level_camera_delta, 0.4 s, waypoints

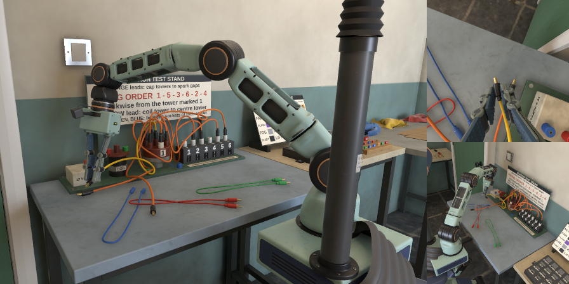R -339 314 897, -14 97 -20, -95 -8 30, 13. Base. Camera 387, 0 23 97, 100 -2 0

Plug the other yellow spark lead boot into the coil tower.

R521430547555465519487 B500500500
